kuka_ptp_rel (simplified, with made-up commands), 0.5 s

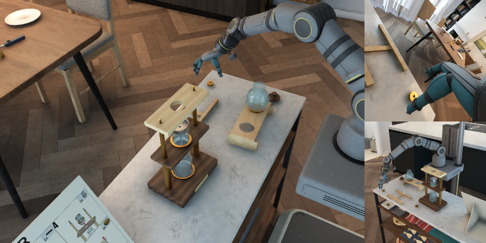R joints 22 55 -2 67 44 37 -72, 627 -158 70, -1 0 -100, 95 31 0, 81, tips 13 -8 104, 18 87 105, 3 87 105. Torso joints 528. Base. Camera 118 792 843, 41 -60 -69, -85 -52 -5

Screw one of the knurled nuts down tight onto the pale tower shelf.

PTP_REL {A1 1.06, A2 3.27, A3 0.10, A4 -4.22, A5 -0.68, A6 1.80, A7 -0.24}
